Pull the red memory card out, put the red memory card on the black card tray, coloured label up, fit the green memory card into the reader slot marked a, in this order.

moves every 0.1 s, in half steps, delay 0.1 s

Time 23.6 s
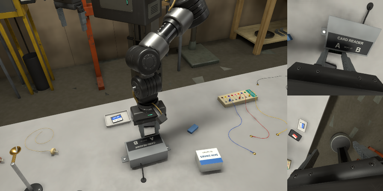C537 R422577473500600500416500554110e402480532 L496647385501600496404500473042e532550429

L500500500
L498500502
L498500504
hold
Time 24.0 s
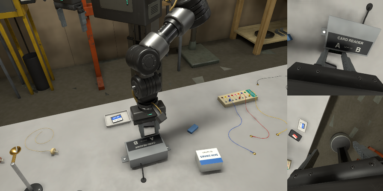C537 R423577472500600500416500554110e402480532 L496647385502600494404500473042e533550429

hold
L500500504500500500518
hold
L500500502
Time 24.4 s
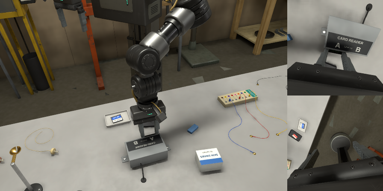C537 R423577472500600500416500554110e402480532 L496647385502600493404500473046e533549429

hold
L498498502
L496490512
L493476522
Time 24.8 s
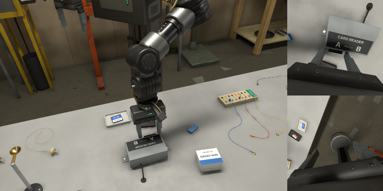C537 R423577472500600500416500554110e402480532 L496646386502600493404500473060e534549429

L491456532
L489438538
L491426536
L491424530e514452508
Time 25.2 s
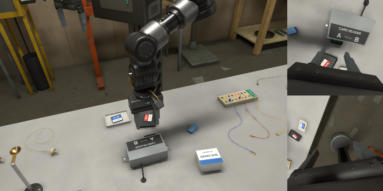C537 R423577472500600500416500554110e402480532 L494636392502600493404500473060e538543430

L493432524
L495448516
L498470510
hold
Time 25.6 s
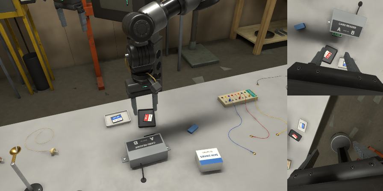C537 R423577472500600500416500554110e402480532 L493625396502600493404500473060e540537432

hold
hold
hold
hold
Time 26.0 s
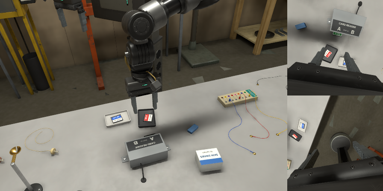C537 R423577472500600500416500554110e402480532 L493625396502600493404500473060e540537432

hold
hold
hold
hold
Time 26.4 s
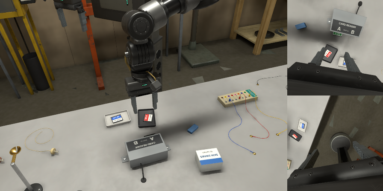C537 R423577472500600500416500554110e402480532 L493625396502600493404500473060e540537432

hold
hold
hold
hold
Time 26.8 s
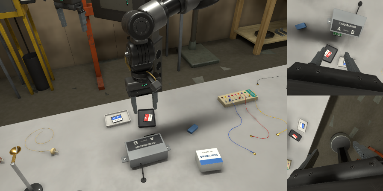C537 R423577472500600500416500554110e402480532 L493625396502600493404500473060e540537432

done
